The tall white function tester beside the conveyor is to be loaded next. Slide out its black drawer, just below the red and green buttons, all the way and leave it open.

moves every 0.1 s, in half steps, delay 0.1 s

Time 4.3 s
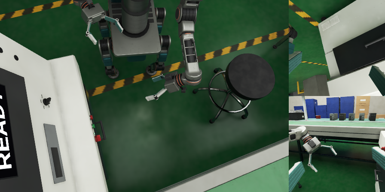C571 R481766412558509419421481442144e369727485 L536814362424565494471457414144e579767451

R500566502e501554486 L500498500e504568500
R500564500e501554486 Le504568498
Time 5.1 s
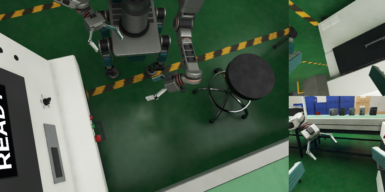C571 R481785413558510419421481441144e369743480 L536814362424565493471457414144e581788449

R500554500e501546480 Le519568485
R500550500e501544480 Le521568483
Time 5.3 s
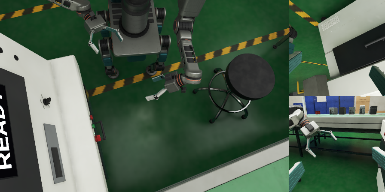C571 R481790413558510419421481441144e369746479 L536814362424565493471457414144e582793448

R500546500e501542480 L498502500e523566481
R500542500e501538482 Le523560481
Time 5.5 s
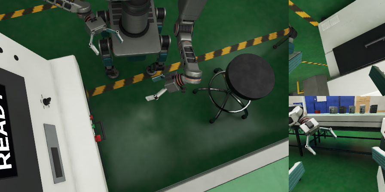C571 R481794412558510419421481441144e369750477 L536814362424565493471457414144e584798447

R500538500e501534482 Le521552483
R500534500498500500500e503530484 L500502500e519542485
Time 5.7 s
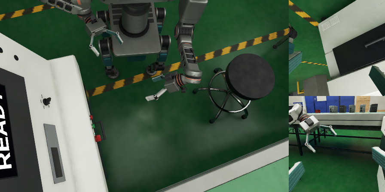C571 R481797413558510419421481441144e369752476 L536814362424565494471457414144e586802445

R500530500e503526486 Le519536487
R500526500e502524488 L500504502e516530489
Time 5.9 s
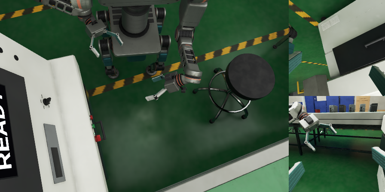C571 R481799412558510419421481441144e369755475 L536814362424565493471457415144e587805444

R500522498e500520490 L500504502e512526490
R500516498e500516490 Le508520492
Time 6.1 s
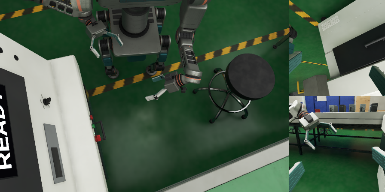C571 R481801412558509419421481441144e369756474 L536814362424564494471457415144e588807443

R500512498498500500500e500512492
Re498508492
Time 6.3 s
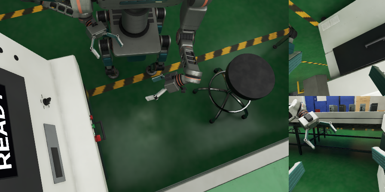C571 R481802412558509419421481442144e369757473 L536815362424564494471457415144e589809443

hold
hold
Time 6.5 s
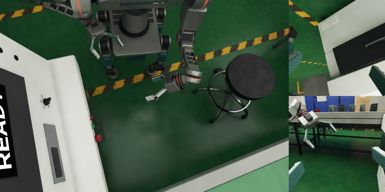C571 R481803412558509419421480442144e369758473 L536815362424564494471457415144e589809443

hold
hold
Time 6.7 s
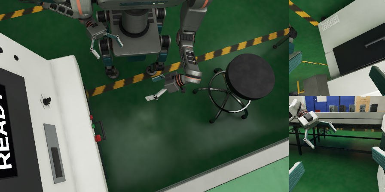C571 R481803412558508419421480442144e369758472 L536815362424564494471457415144e589809443

L492500494498502492494
L483498483495502484480
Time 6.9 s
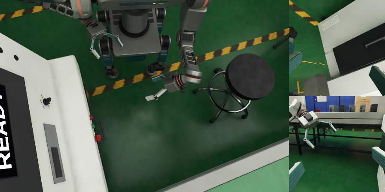C571 R481803412558509419421480442144e369758472 L536815362424565494470457415144e589809442

L467496469491504472500
L454496454485506461467e469482433
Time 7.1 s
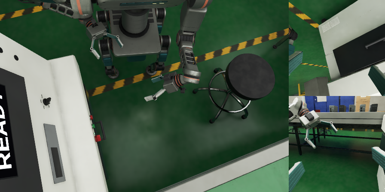C571 R481803412558508419421480442144e369758472 L534814360428569493467457416123e589808439

L442498444482510455500e453474420
L430500435480514455482e439468418
